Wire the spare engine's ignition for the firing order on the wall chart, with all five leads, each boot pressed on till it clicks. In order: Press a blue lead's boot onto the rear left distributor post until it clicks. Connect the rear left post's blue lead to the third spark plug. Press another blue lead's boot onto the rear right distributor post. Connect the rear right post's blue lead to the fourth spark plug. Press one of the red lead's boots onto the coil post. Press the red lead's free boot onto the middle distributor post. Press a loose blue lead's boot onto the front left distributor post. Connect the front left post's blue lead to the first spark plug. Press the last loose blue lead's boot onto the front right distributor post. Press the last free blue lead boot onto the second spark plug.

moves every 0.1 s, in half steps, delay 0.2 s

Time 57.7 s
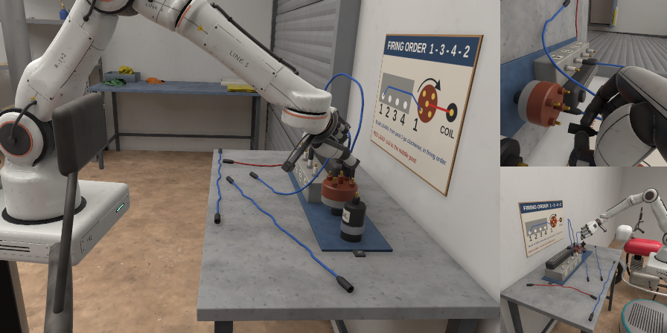C519 R566573475580556524473498596001t525550655i526579656m509564589r486561579l469559572e439481441

R519520516507504491500t503520490i503483491
R509512507
hold
R498498501t504519490i494485492
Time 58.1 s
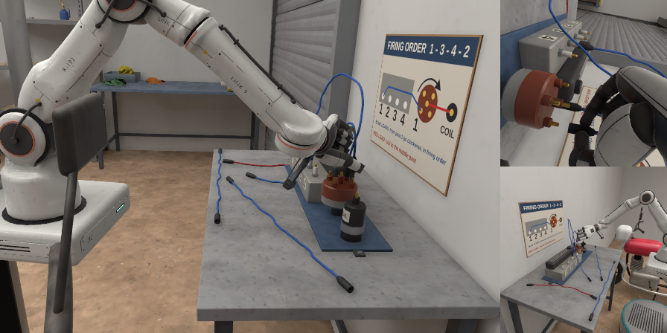C519 R573577482587545522480490597001t525550655i530579656m509564589r486561579l469559572e444484442

R498498501502500499500t505515492i492490494m500500499r499501499l500501500
Rt506510494i496493496m500500498l500501499
R499498498t504510495i501494497m500500499
Rl501500500
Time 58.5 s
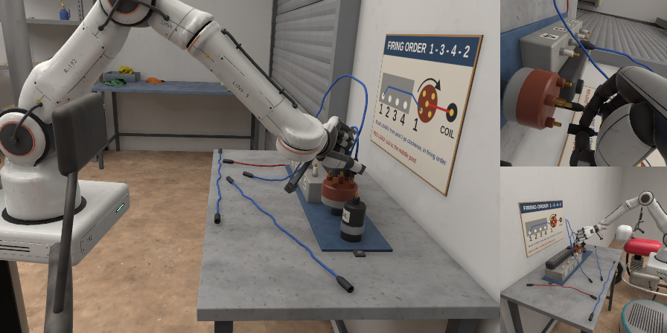C519 R574577482587544523480489597001t524549655i526579656m509564589r486561579l469560572e445485442

Ri501493497m500500501l501499501
hold
R497498499496500500500
R496500500487502499500
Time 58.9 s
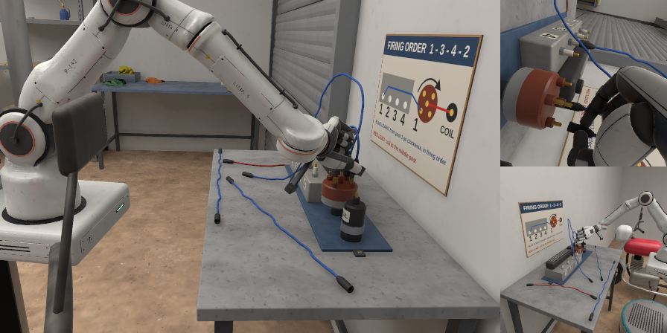C519 R574577482587544523480489597001t527550654i526579656m509564588r485562578l469560571e445485442

R494500500484500498500t501510495i502491495r500500501
R494500500486500497500
R496502500491500499500t501512494i502489494
R497504499t501514493i502488493
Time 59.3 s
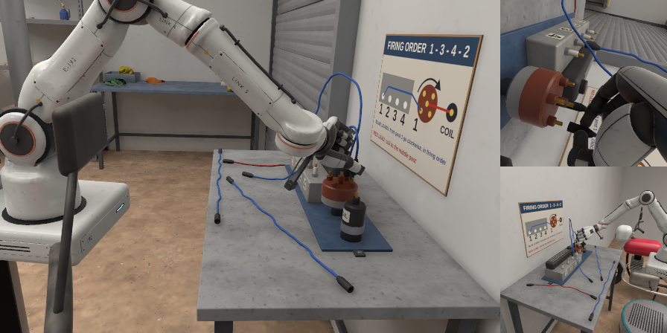C519 R573578482587544520480497598001t527550654i526579657m509564588r485562579l469559572e443484443

R497508499t501510496i502491496r500500499
R497512499t500509496i501492496
R497512499
R497512499
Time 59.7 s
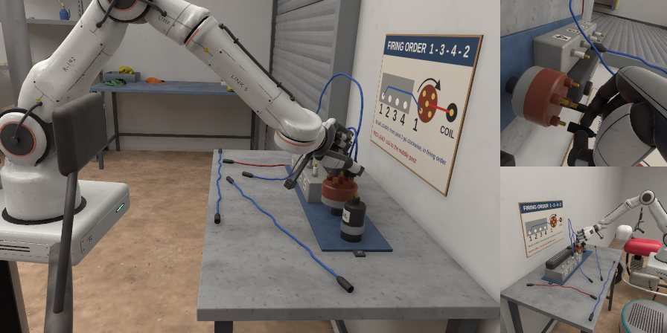C519 R573579482588545518480501598001t527550654i526579656m509564588r485561579l469559572e443484444

R497510499
R497510499t501510495i502491495
R499510498t502512494i502489494
R499510496t502514494i502487493
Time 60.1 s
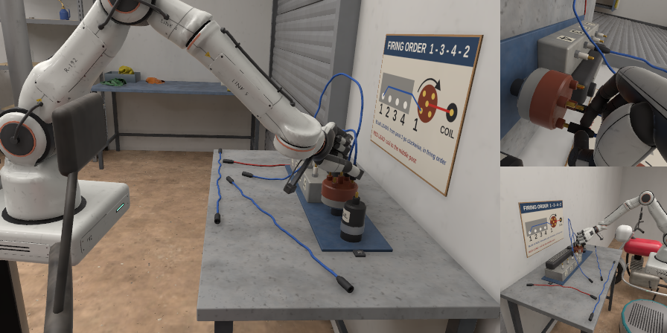C519 R573582482588545518480501598001t526550654i526580656m509564588r486561579l469559572e444485444

R497510497503500501500t503516493i503485492
R497512497t503518492i504484491
R499514496503502501500t504519490i504482489
R499518496503502501500t503519490i501481488
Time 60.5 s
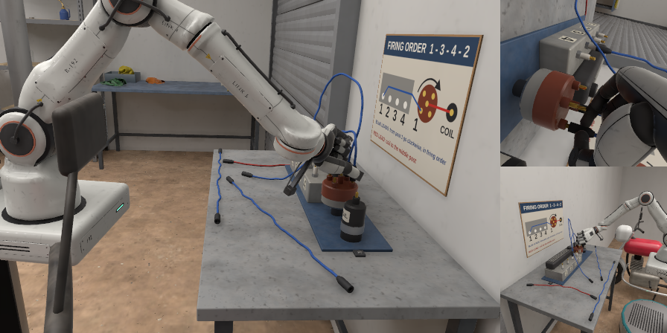C519 R573583482588545518479500598000t526550654i526580656m509564588r486561579l469559572e445485444

R496522495i500480488
R499518498t506519491i504481489
R499520498501500502500
R499516498
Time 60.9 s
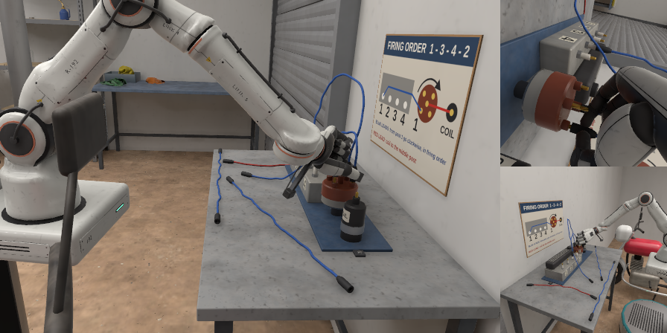C519 R573584482588544518480498598000t523551654i526580657m509564588r486561579l469559572e446486444

hold
Rt503519491
hold
hold
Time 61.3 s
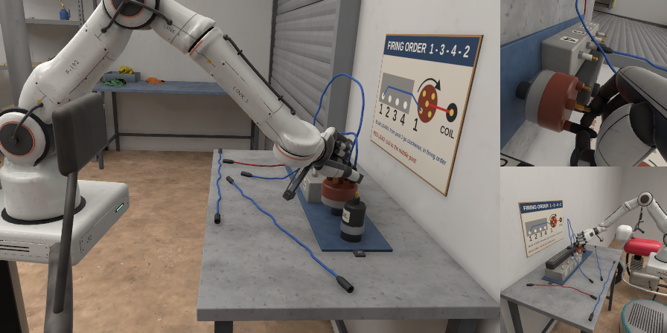C519 R573585482587545519480498598000t523551654i526580657m509564588r486561579l469559572e446486443

R499506498t503513494i503486493
R499498498t501504498i501496498
Rt500499500i500501500
R499498498t500498500
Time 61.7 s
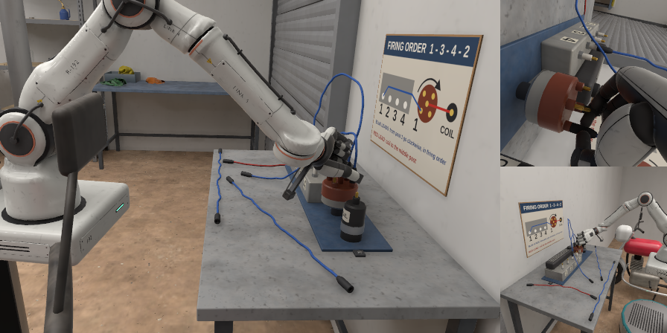C519 R573585482587545519480498598000t523551654i526580657m509564588r486561579l469559572e446486443

Rt500498500i500502500
R499496498t500497500i500502500
Rt500493501i499508500m500499503r500499502l500499502
Rt501495501i499508500m500499508r500498506l501498505
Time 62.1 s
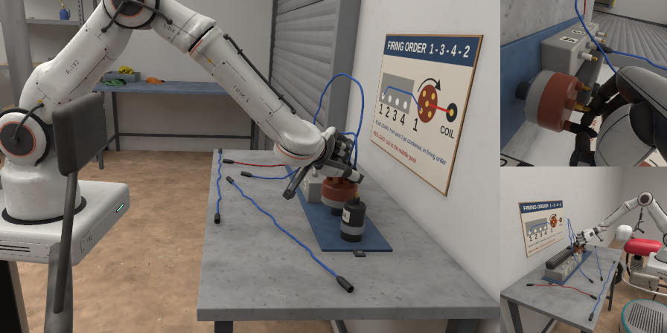C519 R573585482587545518480498598003t523549654i526583657m509564588r486561579l469559572e446486443

Rt501498500i499507499m500499508r501495507l501497508
Ri499505500m500500509r500498508l501499505
Rm500499508l500500504
Ri499501501m500500503r500501505l501500502
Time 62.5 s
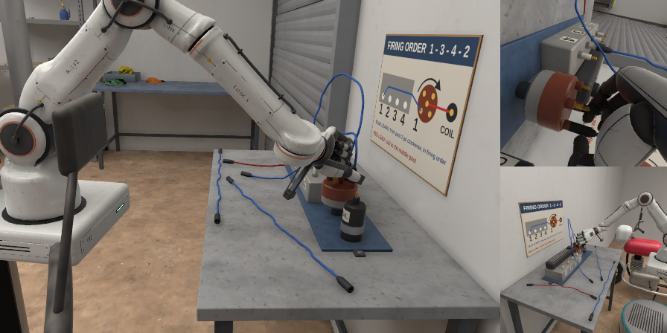C519 R573584482587545519480498598012t524544654i525591656m509563597r486557586l469556579e446486443

R496496500t500497500i499503500m500500503r500500503l501500502
R486488501503500501500i499503500m500500503r500500503l500500502
R470478506503500503500i499500500r500499502l500500502
R451472517506500510500i500498500
